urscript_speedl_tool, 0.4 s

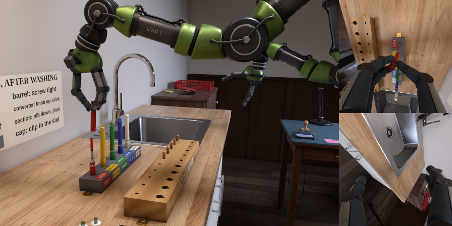R 304 164 1341, -56 70 45, -54 -72 44, 126, tips 0 -75 146, 12 74 147, -12 74 147. L -203 139 766, 13 99 -4, -94 13 31, 2, tips 0 9 145, 12 -11 146, -12 -9 147. Base. Camera 365, 0 20 98, 100 -2 0

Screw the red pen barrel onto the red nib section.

speedl(in_tool([0.000, 0.000, 0.000, 0.00, 0.00, 0.00]), a=5) # right
rq_move(0) # right
set_thumb([0.000, 0.000, 0.000]) # right
set_index([0.000, 0.000, 0.000]) # right
set_middle([0.000, 0.000, 0.000]) # right
speedl(in_tool([0.025, 0.003, 0.012, 0.11, 0.00, -0.01]), a=5) # left
rq_move(255) # left
set_thumb([0.000, 0.000, 0.000]) # left
set_index([0.000, 0.000, 0.000]) # left
set_middle([0.000, 0.000, 0.000]) # left
set_base([0.000, 0.000, 0.000])
